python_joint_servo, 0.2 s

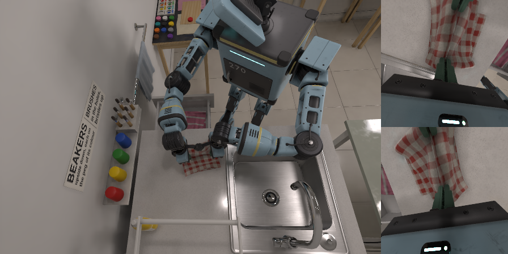R joints 88 1 -63 47 71 -97 -92, 577 -17 991, -10 15 -98, 72 70 3, 3. L joints 94 27 -85 98 76 -82 26, 495 66 993, 16 -13 -98, -71 -70 -2, 3. Torso joints 494. Base. Camera 770 278 1975, -30 -35 -89, -60 79 -11
right.servo_j([1.543, 0.012, -1.100, 0.829, 1.242, -1.696, -1.602])
right.gripper.move(0.003)
left.servo_j([1.638, 0.464, -1.477, 1.706, 1.322, -1.430, 0.447])
left.gripper.move(0.003)
torso.move(0.494)
base.move(0.000, 0.000, 0.000)

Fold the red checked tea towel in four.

right.servo_j([1.569, 0.006, -1.089, 0.825, 1.244, -1.714, -1.602])
left.servo_j([1.667, 0.461, -1.466, 1.708, 1.339, -1.467, 0.447])
left.gripper.move(0.004)
